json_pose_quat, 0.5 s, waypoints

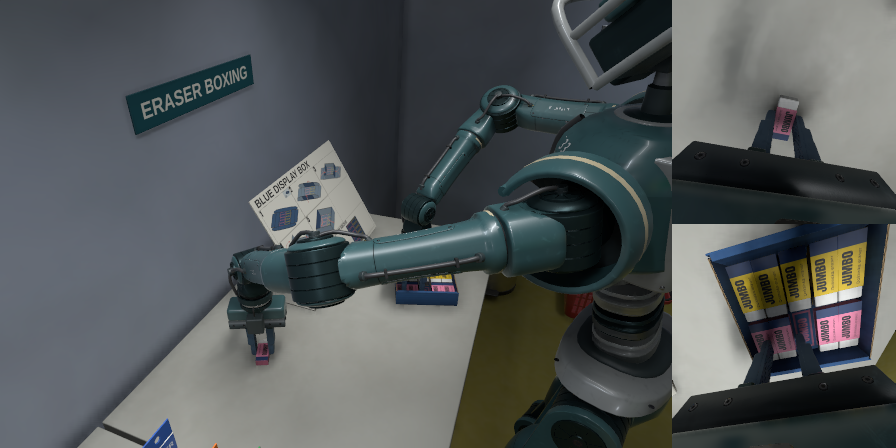R 405 25 30, -1 1 -100, -76 -65 0, 32. L 518 396 20, -1 0 -100, -69 -72 0, 25. Base. Camera -110 785 728, 62 -61 -50, -71 -70 -3
{"right": {"position": [0.405, 0.025, 0.030], "rotation": [0.004, -0.908, 0.420, 0.005], "gripper": 0.032}, "left": {"position": [0.518, 0.396, 0.020], "rotation": [0.000, 0.927, -0.374, -0.003], "gripper": 0.025}, "base": [0.000, 0.000, 0.000]}

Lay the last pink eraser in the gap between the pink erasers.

{"right": {"position": [0.411, -0.003, 0.077]}, "left": {"position": [0.513, 0.381, 0.065], "rotation": [0.000, 0.902, -0.431, -0.003], "gripper": 0.021}}
